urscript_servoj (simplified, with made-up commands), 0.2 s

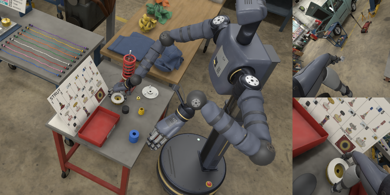R joints 57 22 -109 56 24 -41 100, 608 -210 34, 0 0 -100, 96 -29 0, 92, tips 15 -7 124, 24 100 125, 6 99 125, -10 42 56, -22 41 51. L joints 95 84 -70 117 71 -91 55, 470 430 551, 0 0 -100, -91 -42 0, 96, tips 15 12 123, 21 -106 124, 4 -106 125, -13 -107 122, -28 -104 102. Torso joints 859. Base. Camera 694 1038 1512, -14 -64 -76, -99 8 11
right: servoj([0.9864, 0.3927, -1.9016, 0.9721, 0.4251, -0.7111, 1.7452])
right: rq_move(12)
right: set_thumb([0.015, -0.007, 0.124])
right: set_index([0.024, 0.100, 0.125])
right: set_middle([0.006, 0.099, 0.125])
right: set_ring([-0.010, 0.042, 0.056])
right: set_little([-0.022, 0.041, 0.051])
left: servoj([1.6521, 1.4627, -1.2280, 2.0434, 1.2312, -1.5844, 0.9512])
left: rq_move(0)
left: set_thumb([0.015, 0.012, 0.123])
left: set_index([0.021, -0.106, 0.124])
left: set_middle([0.004, -0.106, 0.125])
left: set_ring([-0.013, -0.107, 0.122])
left: set_little([-0.028, -0.104, 0.102])
set_torso([0.859])
set_base([0.000, 0.000, 0.0000])

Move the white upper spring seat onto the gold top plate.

right: rq_move(0)
right: set_thumb([0.015, -0.011, 0.123])
right: set_index([0.024, 0.105, 0.125])
right: set_middle([0.006, 0.107, 0.125])
right: set_ring([-0.010, 0.040, 0.061])
right: set_little([-0.021, 0.039, 0.055])
set_base([0.000, 0.000, -0.0004])
